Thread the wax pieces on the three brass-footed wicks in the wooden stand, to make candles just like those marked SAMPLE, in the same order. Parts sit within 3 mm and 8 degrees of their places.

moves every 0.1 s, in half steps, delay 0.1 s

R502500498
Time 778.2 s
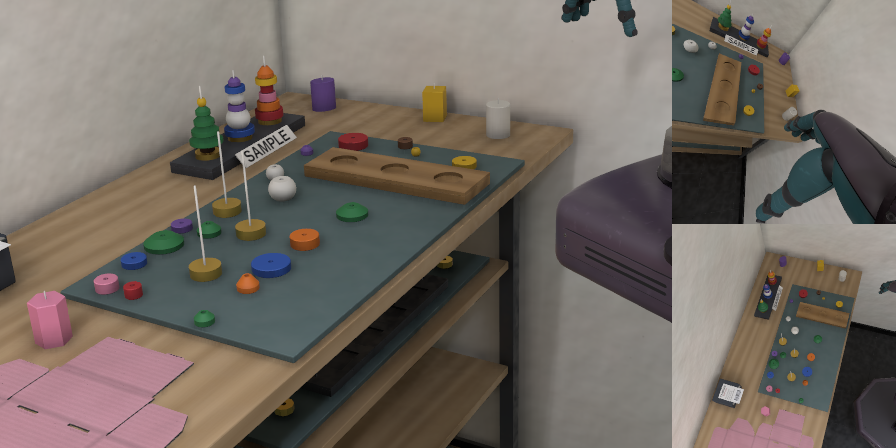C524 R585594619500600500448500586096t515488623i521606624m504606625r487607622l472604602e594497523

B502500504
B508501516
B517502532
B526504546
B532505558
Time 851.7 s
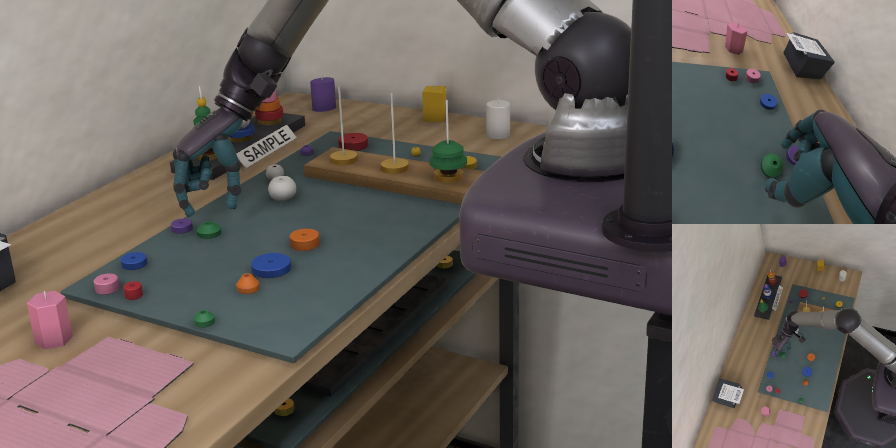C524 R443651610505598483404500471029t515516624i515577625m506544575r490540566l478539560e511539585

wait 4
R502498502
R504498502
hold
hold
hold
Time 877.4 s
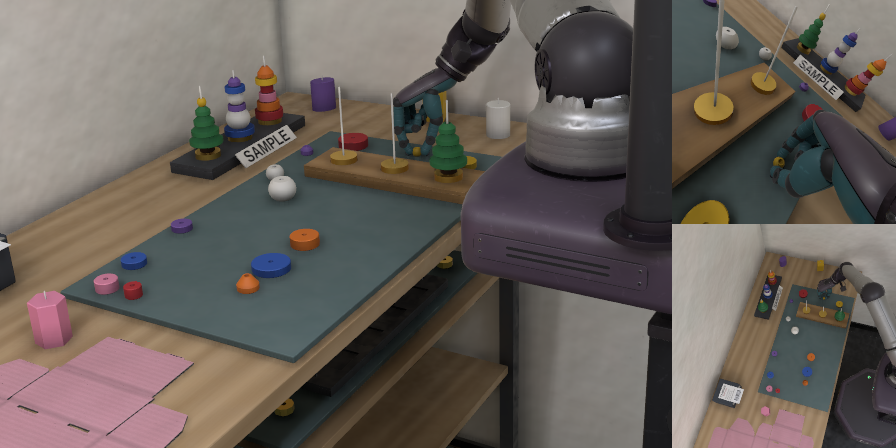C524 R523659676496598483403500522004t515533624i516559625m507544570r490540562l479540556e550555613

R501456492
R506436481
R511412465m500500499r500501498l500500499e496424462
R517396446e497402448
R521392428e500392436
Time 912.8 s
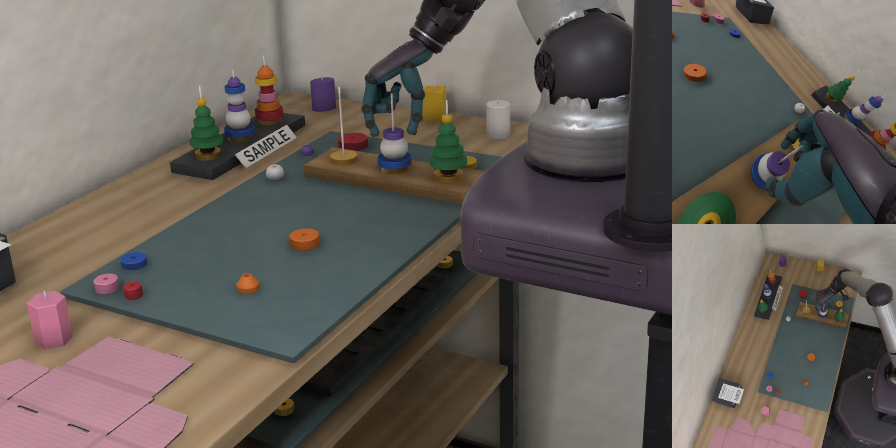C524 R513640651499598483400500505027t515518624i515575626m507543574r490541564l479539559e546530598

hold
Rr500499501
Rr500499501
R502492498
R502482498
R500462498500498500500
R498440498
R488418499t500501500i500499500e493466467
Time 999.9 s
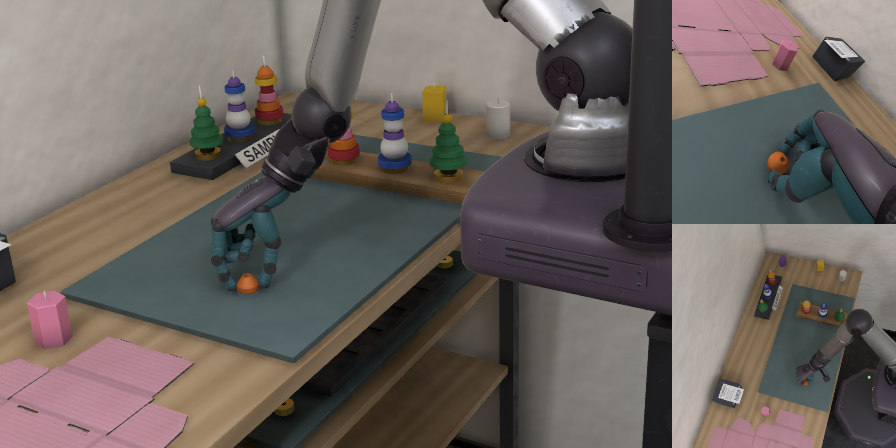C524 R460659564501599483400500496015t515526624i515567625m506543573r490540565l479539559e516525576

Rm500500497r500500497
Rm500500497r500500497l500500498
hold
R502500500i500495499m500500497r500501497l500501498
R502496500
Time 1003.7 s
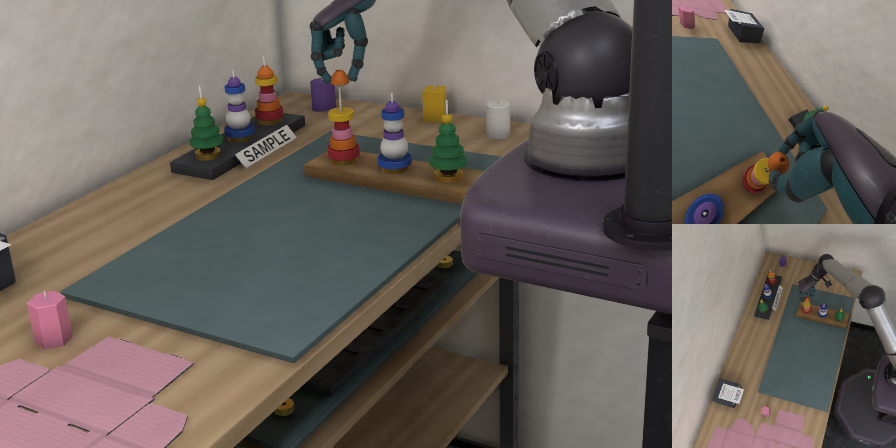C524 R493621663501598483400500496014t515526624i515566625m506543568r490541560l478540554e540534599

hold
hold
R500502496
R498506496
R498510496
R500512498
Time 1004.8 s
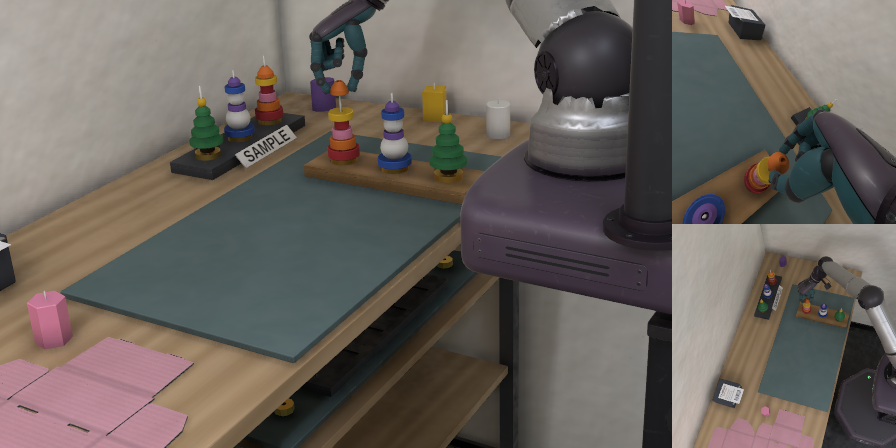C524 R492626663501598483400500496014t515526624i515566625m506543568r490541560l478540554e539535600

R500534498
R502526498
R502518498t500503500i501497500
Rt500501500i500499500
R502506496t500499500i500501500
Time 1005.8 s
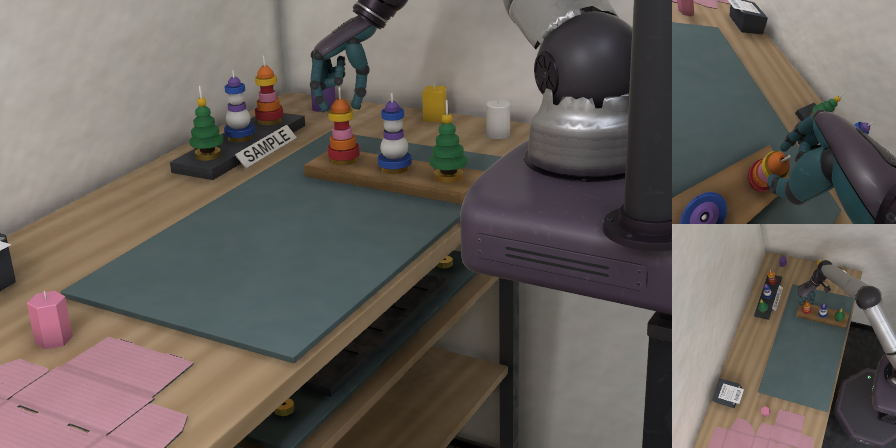C524 R492632663501599483400500496023t515521624i515573626m506543569r490541561l478540555e538539602

Rm500500504r500499503
R502498498m500500503l501500501
Rr500500502l501500501
Rm500500501
Rl500500501
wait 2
R502486498t500495500i500505500
R502472498
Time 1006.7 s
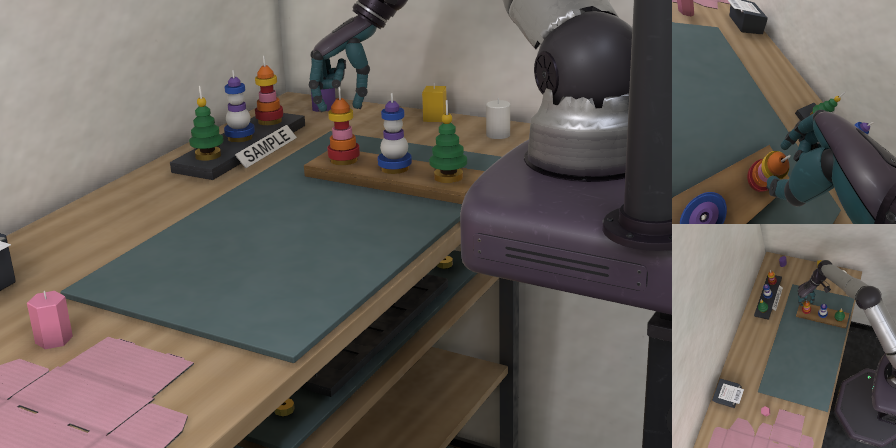C524 R492632663501598483400500496025t515519624i515574626m506544574r490540566l479539560e538539602

R502450498
R502430496
R507410485
R515400468
R529402447
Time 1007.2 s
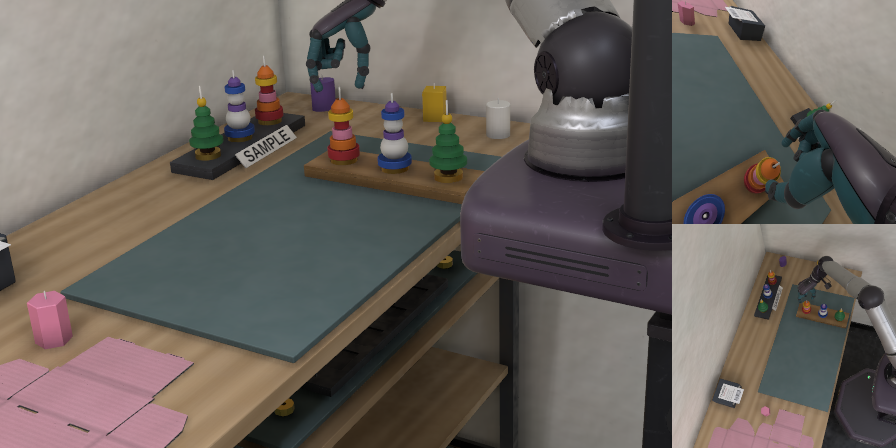C524 R493622663501599483400500496032t515515624i515579626m506544574r490540566l479539560e539533599

R540412430
R548426415
R550440409e527426419
R545458418e522440430
R536472434
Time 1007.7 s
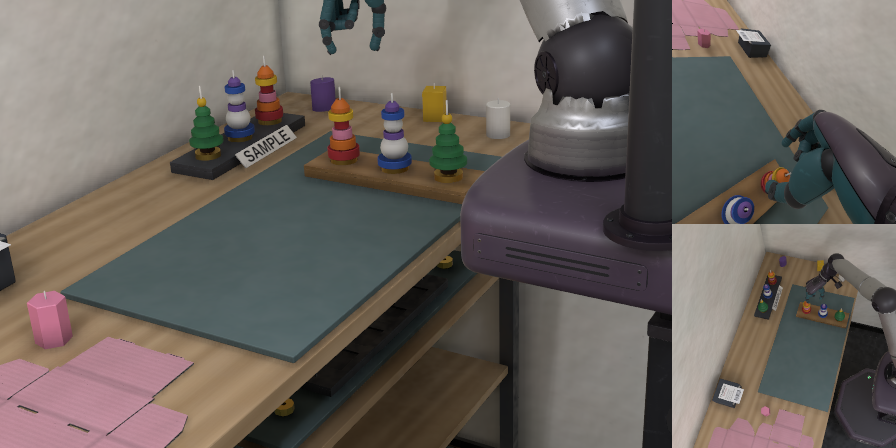C524 R500604649501599483400500497032t515515624i515579626m506544574r490540566l479539560e545517584

R524484456
R517492470
R510496483
hold
hold
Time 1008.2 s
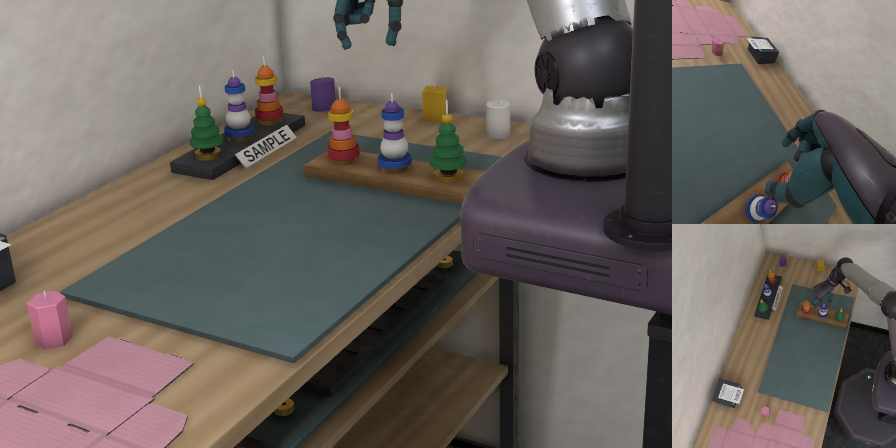C524 R505601639501599483400500496032t515515624i515579626m506544574r490540566l479539560e548510576

hold
hold
hold
hold
hold
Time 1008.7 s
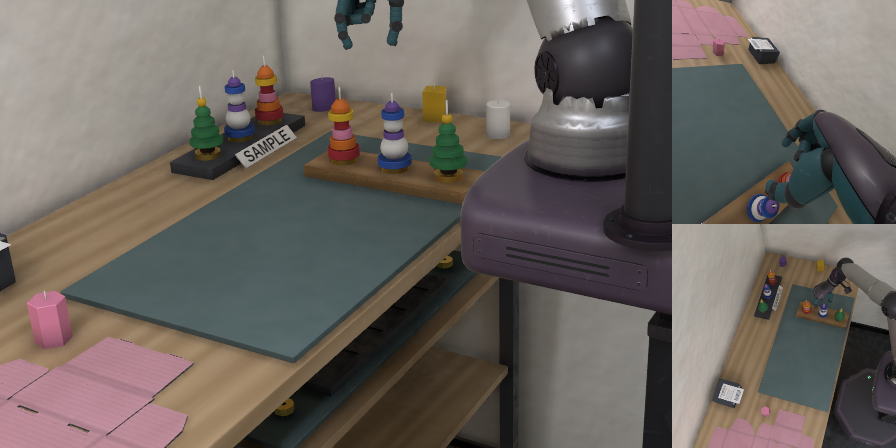C524 R505601639501599483400500496032t515515624i515579626m506544574r490540566l479539560e548510576

hold
hold
hold
hold
hold
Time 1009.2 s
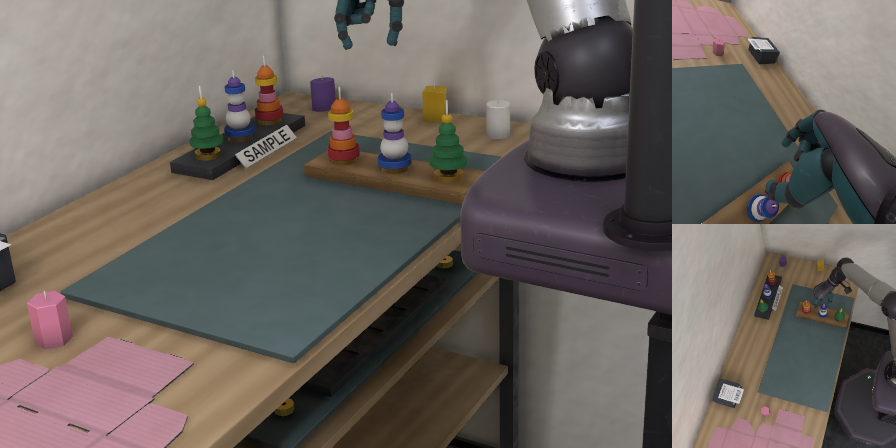C524 R505601639501599483400500496032t515515624i515579626m506544574r490540566l479539560e548510576

done
